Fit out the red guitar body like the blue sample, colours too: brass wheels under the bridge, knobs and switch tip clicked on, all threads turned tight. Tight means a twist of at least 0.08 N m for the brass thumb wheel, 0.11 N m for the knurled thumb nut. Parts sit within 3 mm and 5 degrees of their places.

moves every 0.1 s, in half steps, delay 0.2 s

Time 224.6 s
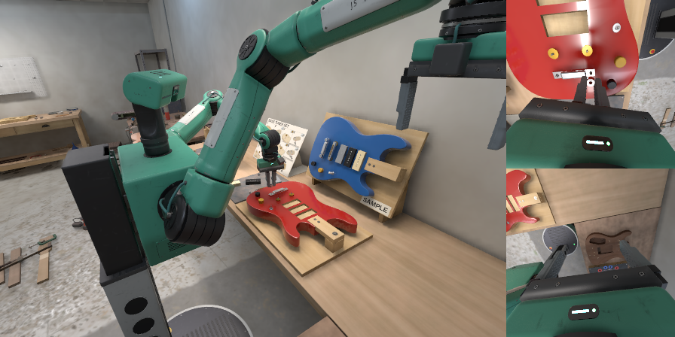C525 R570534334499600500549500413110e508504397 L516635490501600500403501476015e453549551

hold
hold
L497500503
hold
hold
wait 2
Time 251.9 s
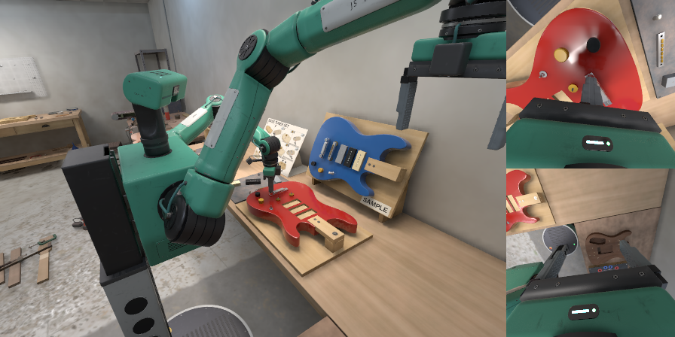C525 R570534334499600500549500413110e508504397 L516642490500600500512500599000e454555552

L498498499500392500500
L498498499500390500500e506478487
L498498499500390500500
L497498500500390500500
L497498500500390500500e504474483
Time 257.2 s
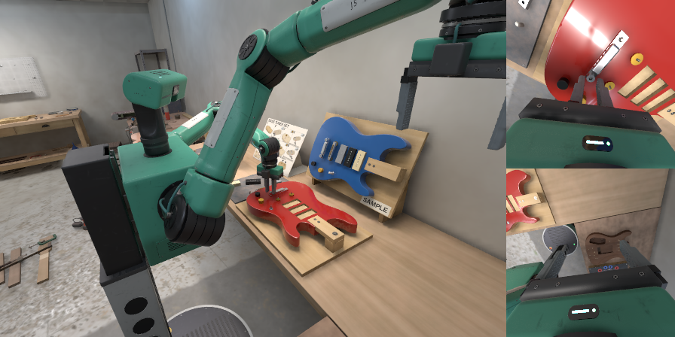C525 R570534334499600500549501413110e508504397 L515643489501600500582499442023e454563555

L499510502
L497504500
hold
hold
hold
L498498499500500500477
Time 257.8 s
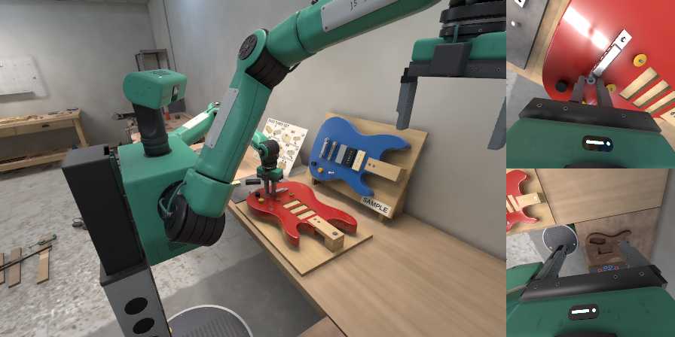C525 R570534334499600500549501413110e508504397 L515645489501600500582499442023e455564555

hold
hold
hold
L500498500500514500500
L497498500500538500500
L497498500500556500500
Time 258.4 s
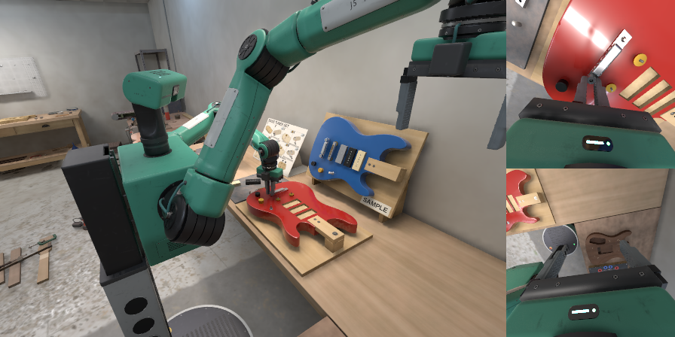C525 R570534334499600500549501413110e508504397 L515645489501600500582500442014e455564555

L499498502500562500500
L499498502500550500500e500502500
L500498500501526498500
hold
hold
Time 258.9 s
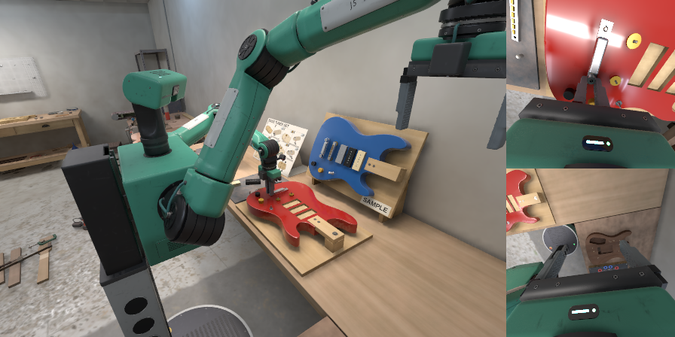C525 R570534334499600500549500413110e508504397 L515645490501600500551500414015e454565556

hold
L498498499500526500500
L497498500500552500500
L497498500500562500500
L497498500500558500500
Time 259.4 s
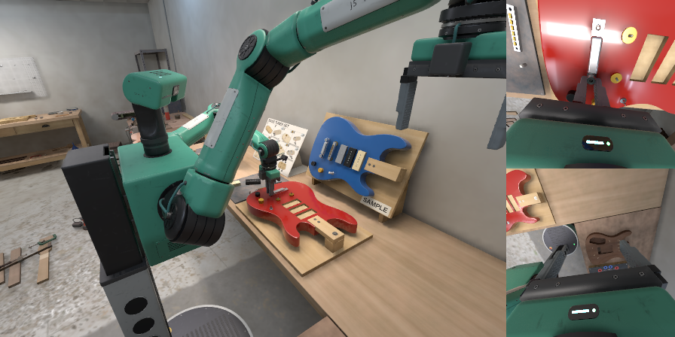C525 R570534334499600500549500413110e508504397 L515645490501600501537500407015e454565556

L498498499500536500500
L500498497500514500500
hold
hold
L500498497500500500510
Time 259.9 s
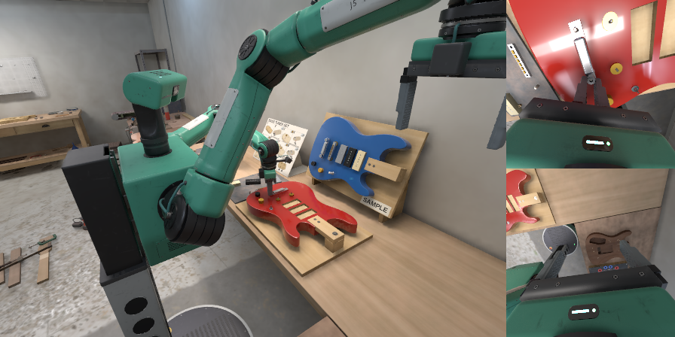C525 R570534334499600500549500413110e508504397 L515645490501600501504501400014e454567557

L500498497500500500508
hold
hold
L497500500498494499500
L498500499498466499500e503494497
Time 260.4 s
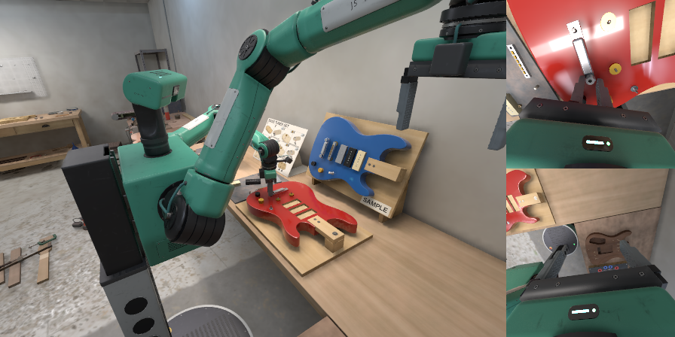C525 R570534334499600500549501413110e508504397 L515645490500600501504501400022e454567556

L497498497501436498500
L498498496501422498500
L498500496500420500500
L500498497500420500500e504490495
L501498498500424500500
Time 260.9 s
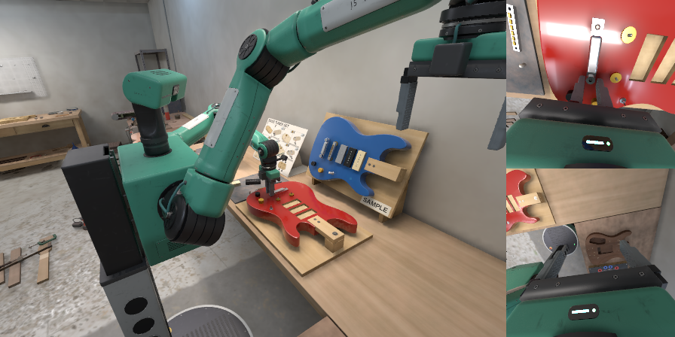C525 R570534334499600500549501413110e508504397 L515645489501600501549500413022e454565556

L500498497500452500500
hold
hold
hold
L497498500498500499478
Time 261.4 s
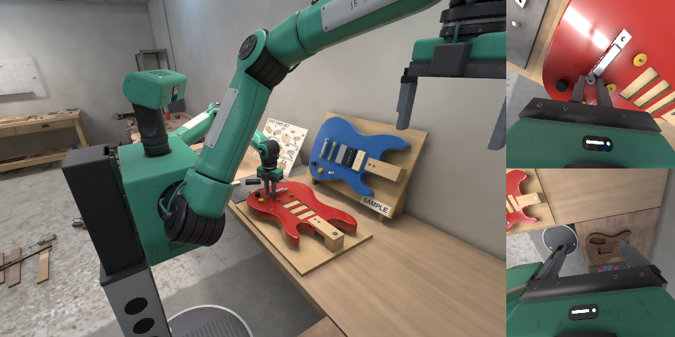C525 R570534334499600500549501413110e508504397 L515645489501600501582500442022e455564555

hold
L500498500
hold
L500498500500514500500
L497498500500538500500
L497498500500554500500
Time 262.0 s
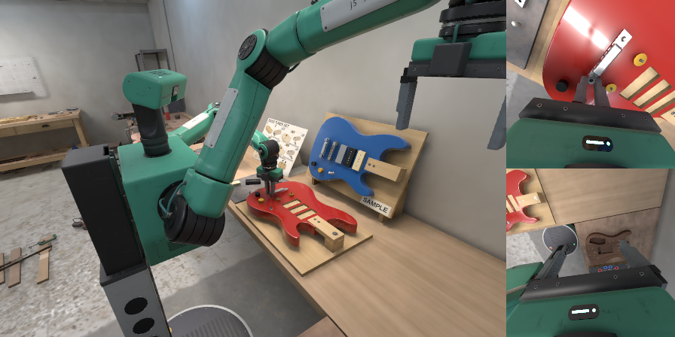C525 R570534334499600500549501413110e508504397 L515645489501600500582499442015e455564555

L497498500501560498500e500502500
L499498502501548498500
L500498500500526500500
L502498501
hold
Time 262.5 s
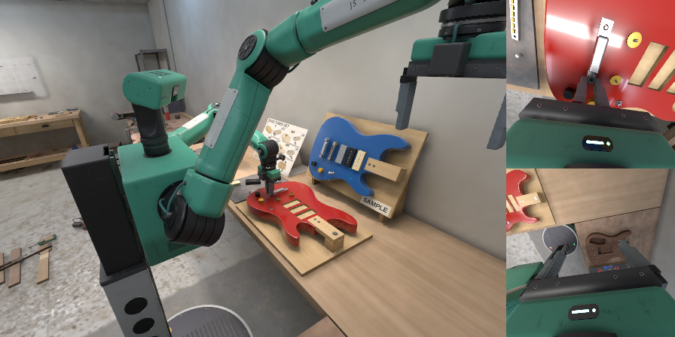C525 R570534334499600500549500413110e508504397 L514645489501600501551500414014e454565556

hold
L502498501501528498500
L502498501501552498500
L503498503501562498500
L505498504500558497500e499504502
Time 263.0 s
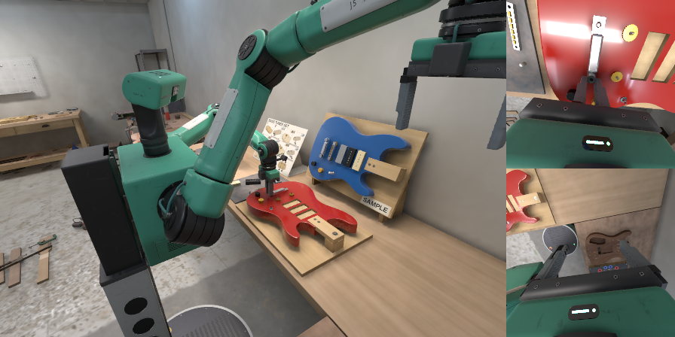C525 R570534334499600500549500413110e508504397 L514645489500600501537501407015e454565556

L507498501500538497500
hold
hold
hold
L510498498500502497510
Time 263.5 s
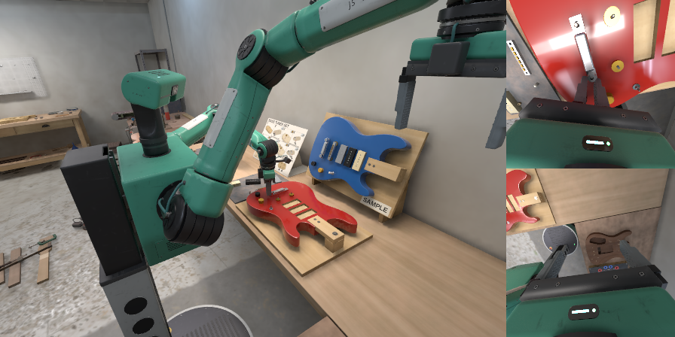C525 R570533334499600500549500413110e508504397 L513645490499600501505501400014e454566556

L510498498500502497509
hold
hold
hold
hold
hold
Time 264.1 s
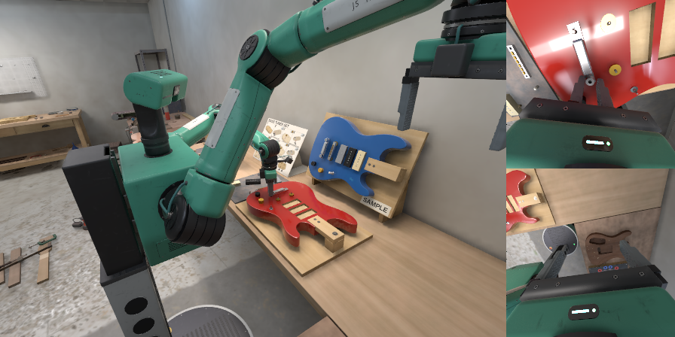C525 R571534334499600500549501413110e508504397 L515646490500600501504501400024e454566556

hold
hold
hold
hold
L497484500
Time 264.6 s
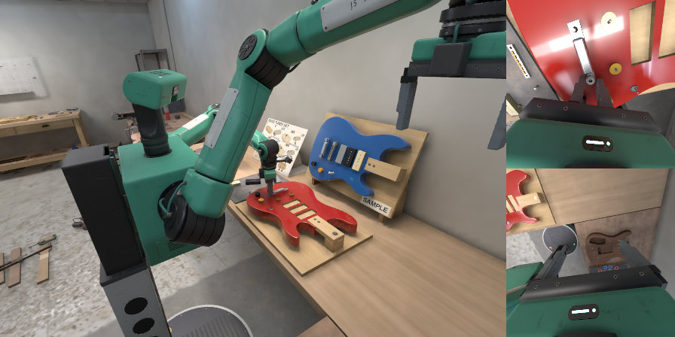C525 R570534334499600500549501413110e508504397 L515645490501600501504501400023e454566556

L497470503500498500500
L496466517500490500500
L492470538500480500500
L489480566500456500500
L486490589500432500500e439496530
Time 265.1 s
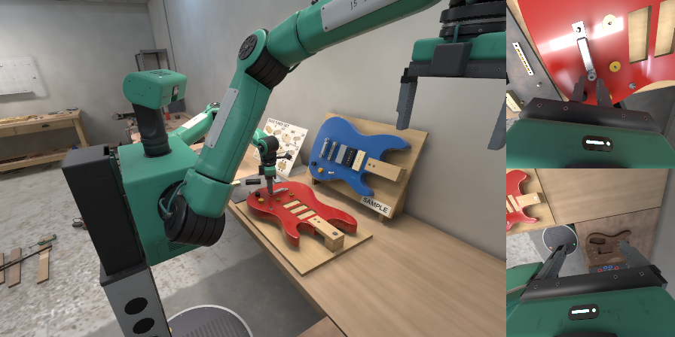C525 R570534334499600500549501413110e508504397 L515641491501600501507501400023e452564557

L484496604500418500500e429498532
L483496608501414498500e429502530
L483498608501414498500e431508526
L485498607500416500500e438508522
L486502608500416500500e448510516
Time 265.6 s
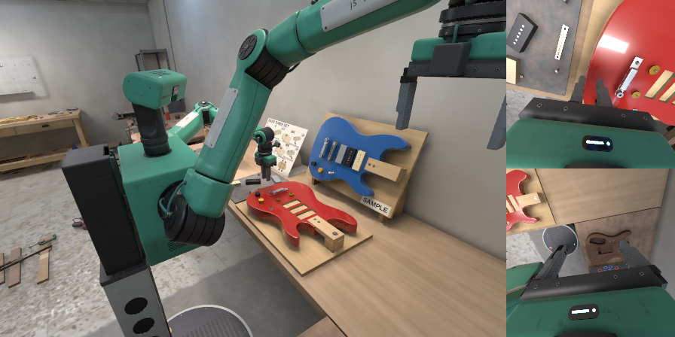C525 R570534334499600500549501413110e508504397 L512638515501600500564500423023e435563565

L485504607500414500500e453510513
L485508607500414500500e457510511
L486510605503414500500
L486512605503414500500
L486512605500416500500
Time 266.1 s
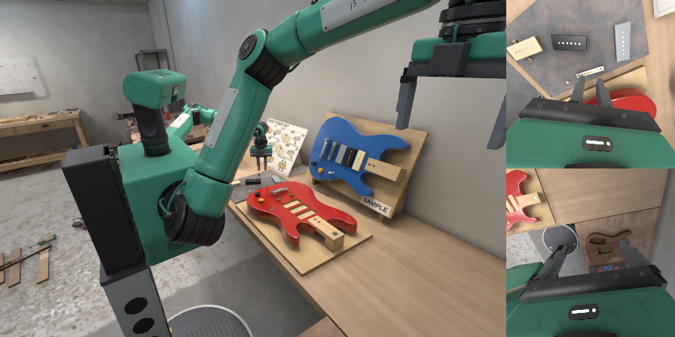C525 R570534334499600500549500413110e508504397 L508639545501600500600499493023e419566570

L486514602500418500500e483512504
L485518597501420498500e490508502
L489522576503434500500
L492528553502452501500
L497536529501470498500
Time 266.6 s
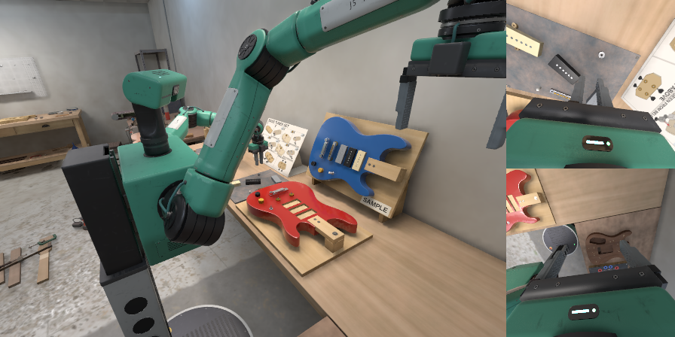C525 R570534334499600500549500413110e508504397 L504643574501600500575499566023e412569572

L498540509501484498500
L498530499
L500516497
hold
hold
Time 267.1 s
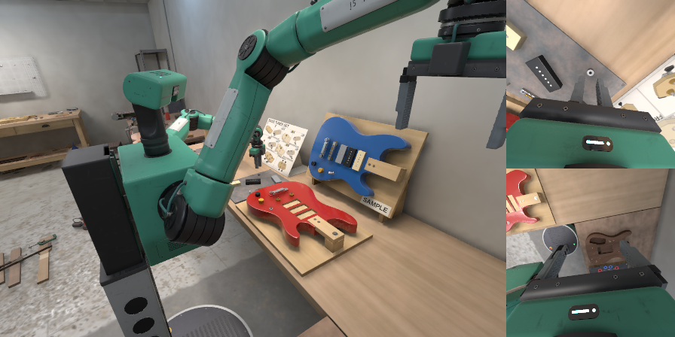C525 R570533334499600500549500413110e508504397 L504653582501600500555499584023e413573572

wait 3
L498496496
hold
L500498497
L500498497
hold
L500498497500500500504
hold
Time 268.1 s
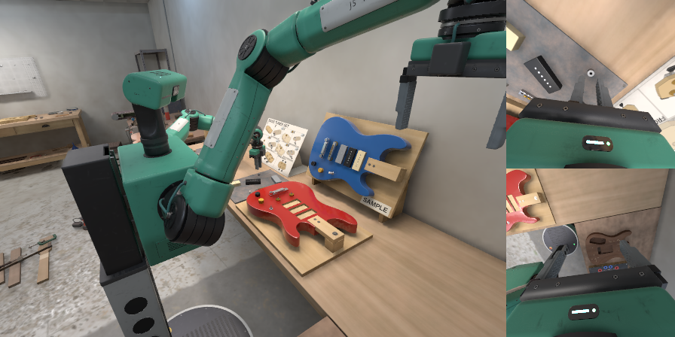C525 R570533334499600500549500413110e508504397 L504654581501600500555499583023e413573572

hold
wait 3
L498506499
L497518500
L497532500
L498540499
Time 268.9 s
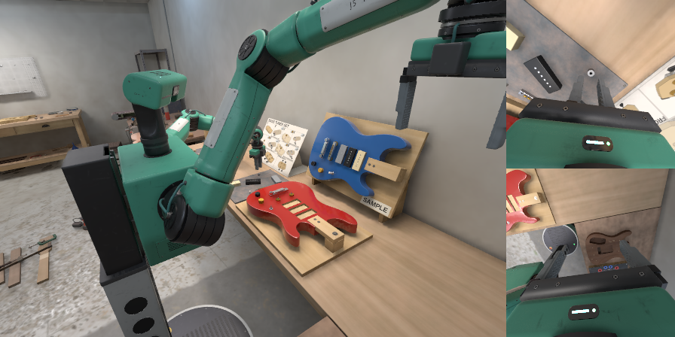C525 R570533334499600500549500413110e508504397 L504654581501600500555499583027e414574572

L498534499
L498522499e514502499
L497510497e511500499
hold
hold
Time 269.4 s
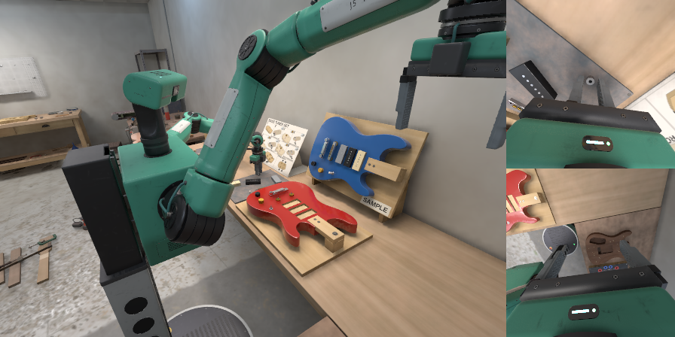C525 R570533334499600500549500413110e508504397 L504663582501600500555499583027e416577572

hold
L498498499500500500473
hold
hold
hold
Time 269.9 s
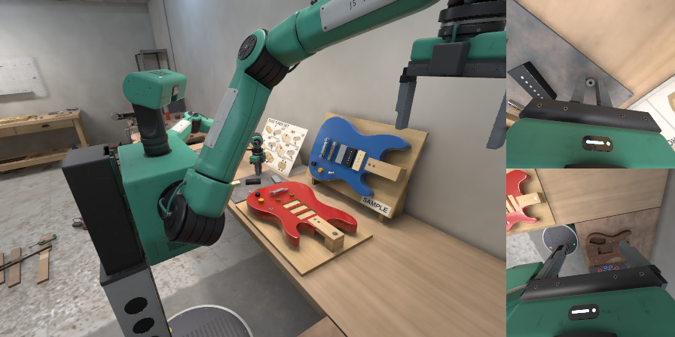C525 R570533334499600500549500413110e508504397 L503664582501600500555499583014e416577572

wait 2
L500484497
L501468496500498500500
L502456491500492500500
L505450481500480500500
L515448460500458500500
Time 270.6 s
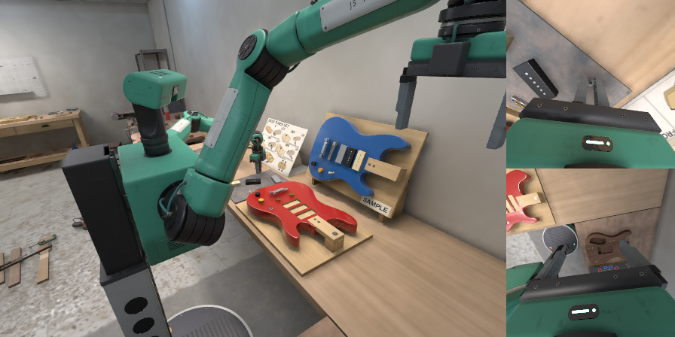C525 R570534334499600500549500413110e508504397 L504660581501600500554499584014e415576572

L523452438500438500500
L528454422502424501500e532468490
L531456412500416500500e540462486
L532458407500412500500
L532458407500410500500
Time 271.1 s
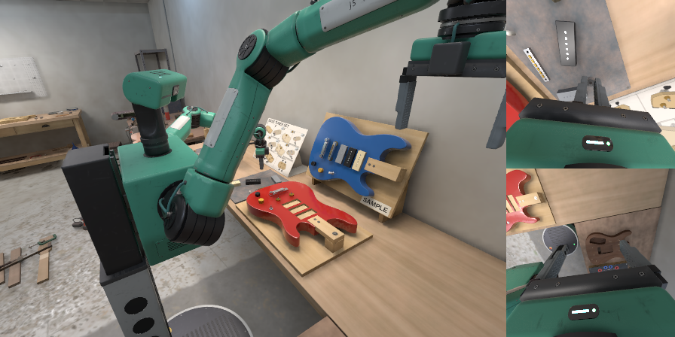C525 R570533334499600500549500413110e508504397 L509647567501600501505499600014e417569571

L534460409500410500500
L534464409500410500500e554462475
L534470406500410500500e558460470
L533474403498412499500e561464467
L535480404498412499500
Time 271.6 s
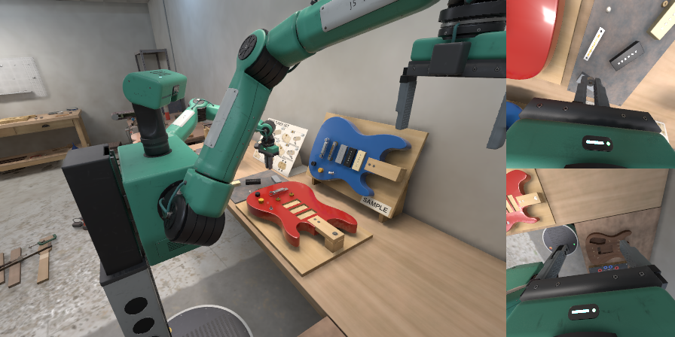C525 R570533334499600500549500413110e508504397 L518637542501600501429500571014e429559566

L535484404500410500500
L533486403500410500500
L535486404500412500500
L534490409498420499500e564468444
L529494418498434499500e557472446
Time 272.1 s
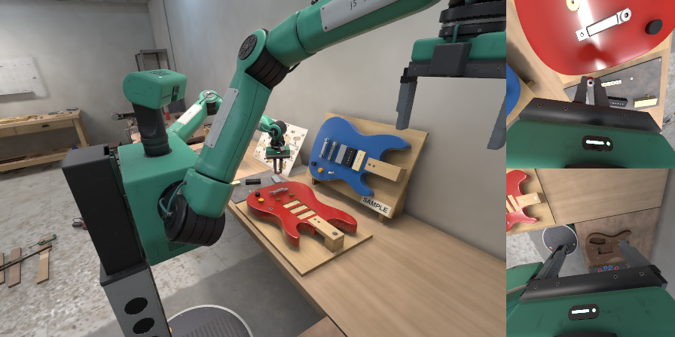C525 R570534334499600500549500413110e508504397 L528633516500600501400500496014e446550555

L520500441500460500500e543490463
L510508466500482500500e529504480
L503514487
L500512497
hold
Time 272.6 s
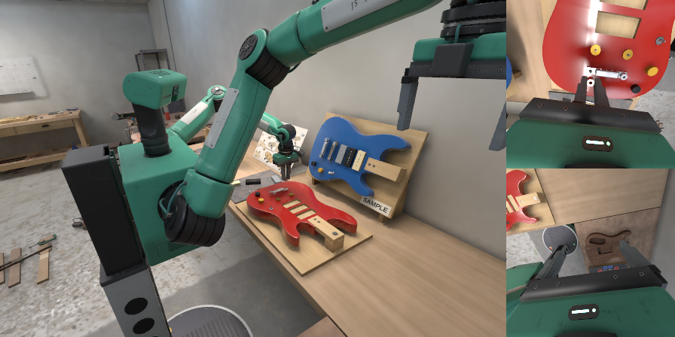C525 R570534334499600500549501413110e508504397 L534633500500600501410500456014e459544544

hold
hold
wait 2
L496500502
hold
hold
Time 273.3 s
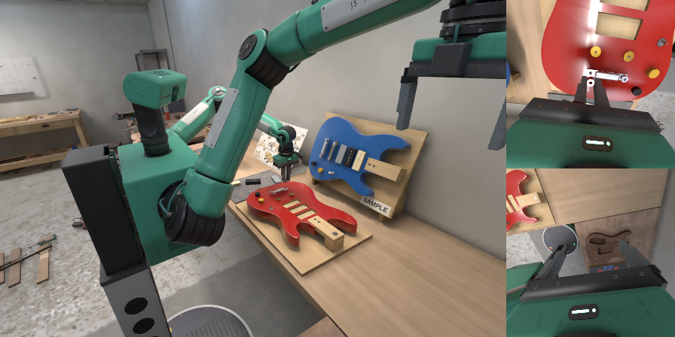C525 R570534334499600500549501413110e508504397 L534635500500600500410501456014e460545544

L497498500
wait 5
L497508500
L497520500
L497530500
L497532500
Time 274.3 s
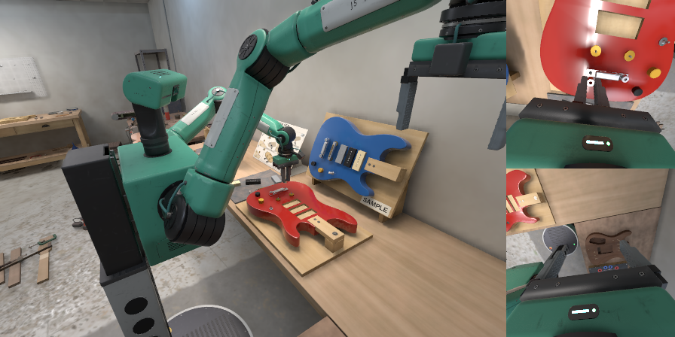C525 R570534334499600500549501413110e508504397 L534636500500600500410501456014e460545544

L497522500
L497512500501500498500
L497508500
L497506500
hold
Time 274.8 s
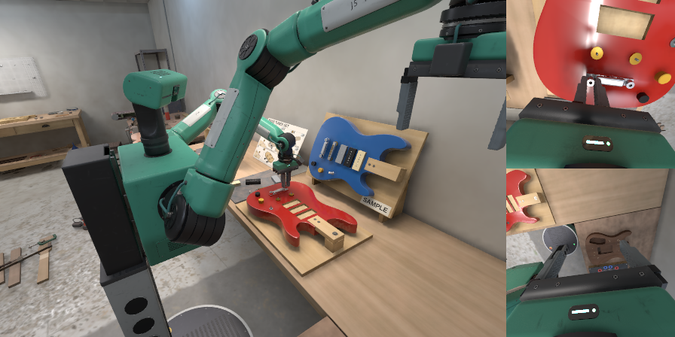C525 R570534334499600500549501413110e508504397 L534643500501600501410501456014e461548544

L497500500
hold
hold
L497500500500500500510
L497500500500500500509
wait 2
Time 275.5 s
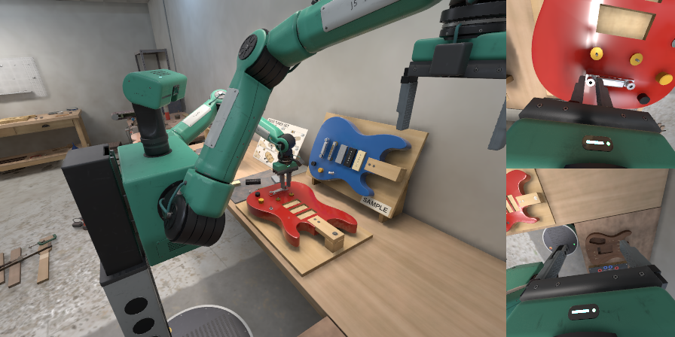C525 R570534334499600500549501413110e508504397 L534644500501600501410501456024e462549544

L498494499
L498490499
L497488500
L497488500
L497490500
hold
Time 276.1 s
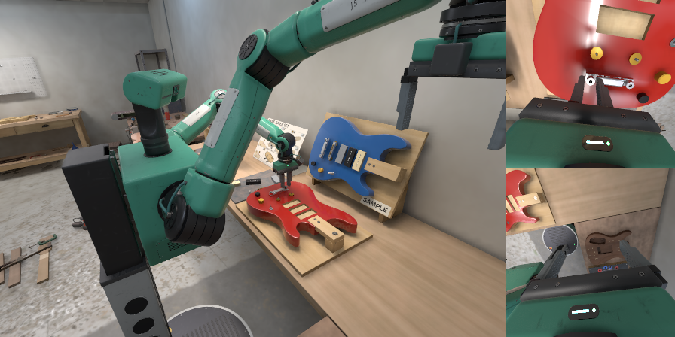C525 R570534334499600500549501413110e508504397 L534642500501600501410501456023e461548544

hold
L498498499
hold
L498498499500500500477
hold
L497498500
hold
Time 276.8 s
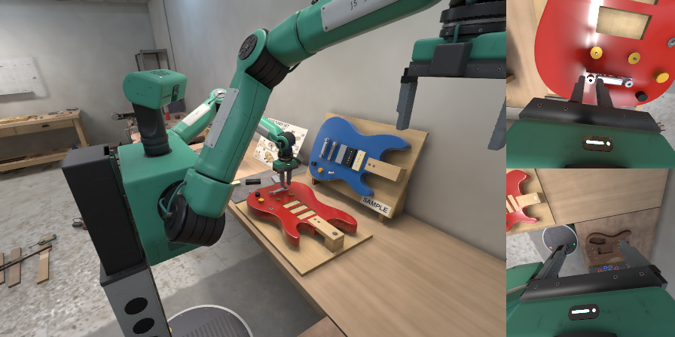C525 R570534334499600500549501413110e508504397 L534641500501600501410501456017e461548544

L499502502
L499510502498500499500
L498512499498524499500
L498506499500568500500
L498506499500600500500
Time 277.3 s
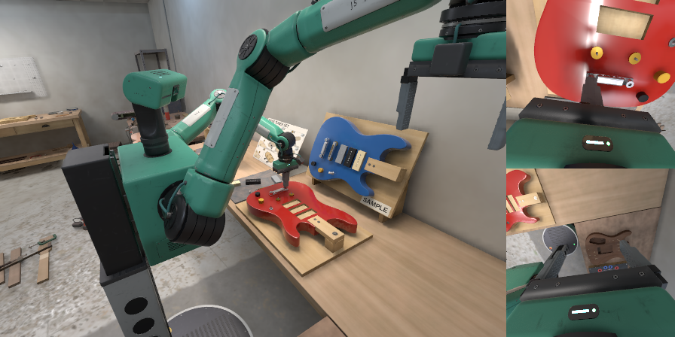C525 R570534334499600500549501413110e508504397 L534642500501600500410501456000e461549544

L497506500500610500500e500528513
L497506500500612500500
L497506500500612500500
L497506500500610500500
L497506500500610500500
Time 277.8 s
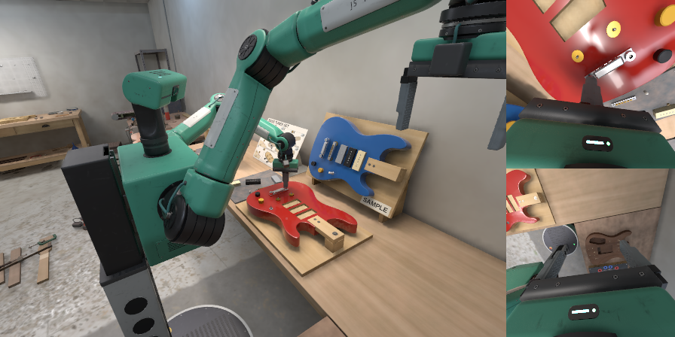C525 R570534334499600500549501413110e508504397 L534642500501600500407501538000e461554548

L497506500500612500500e502522507
L499506502500612500500
L499506502500610500500
L499506502500610500500
L499506502500612500500e501520506
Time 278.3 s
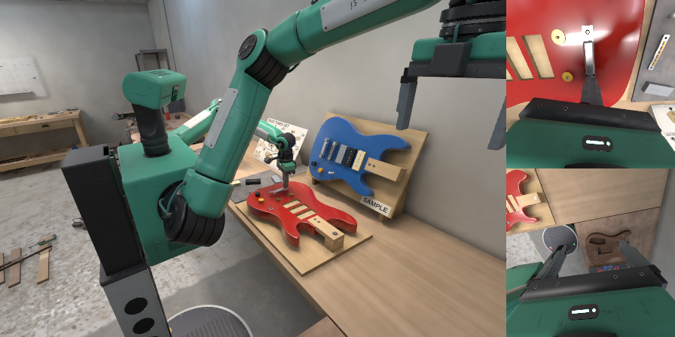C525 R570534334499600500549501413110e508504397 L534642500501600500485500599000e460560550

L499506502501612498500
L499506502501610498500
L499506502500610500500e501520506
L499506502500612500500
L500506500500612500500
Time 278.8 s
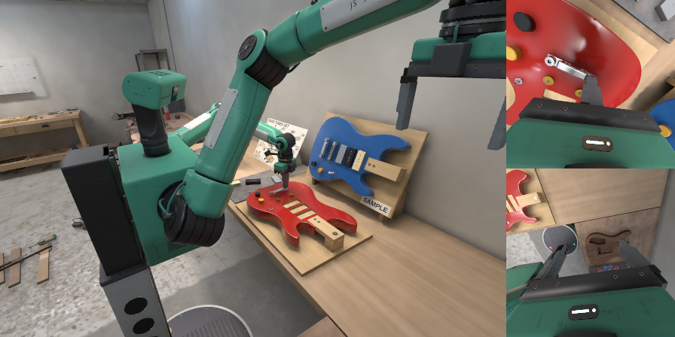C525 R570534334499600500549501413110e508504397 L534642500501600501576499565000e460565552

L500506500500612500500e503518503
L500506500500612500500
L500506500500612500500
L500506500500610500500e500514503
L500506500500610500500
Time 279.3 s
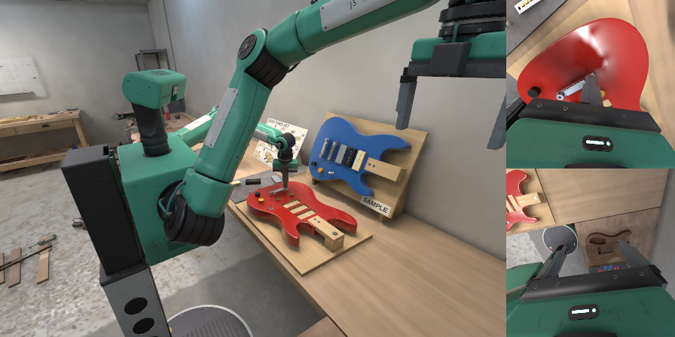C525 R570534334499600500549501413110e508504397 L534642500501600500594499467000e459568553

L500506500500612500500
L500506500500612500500
L500506500500610500500e502512501
L500506500500586500500
L500506500498544499500
